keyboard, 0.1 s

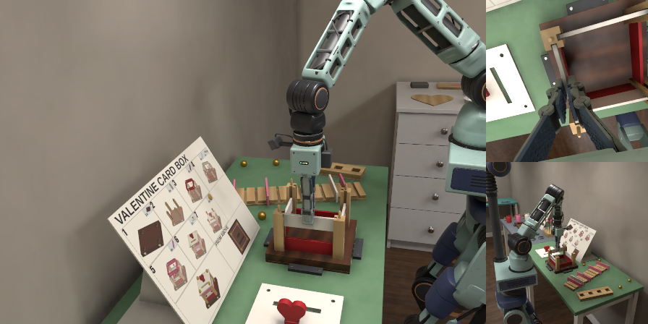R 120 516 855, 0 100 -1, 31 0 95, 5. Base. Camera 1464, -2 40 92, 100 6 0

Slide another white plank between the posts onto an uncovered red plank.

> f8 x5
